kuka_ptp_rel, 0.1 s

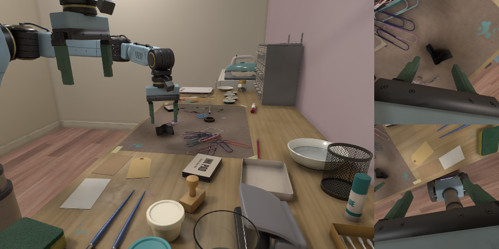R joints 106 -2 -88 69 -76 98 -109, 450 69 249, 0 0 -100, 0 -100 0, 110. L joints 80 59 -87 92 85 -85 -28, 472 367 56, 0 0 -100, -87 -49 0, 70. Torso joints 174. Camera 843 -338 312, -35 88 -33, 93 37 -2

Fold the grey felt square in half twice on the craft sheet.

; hold
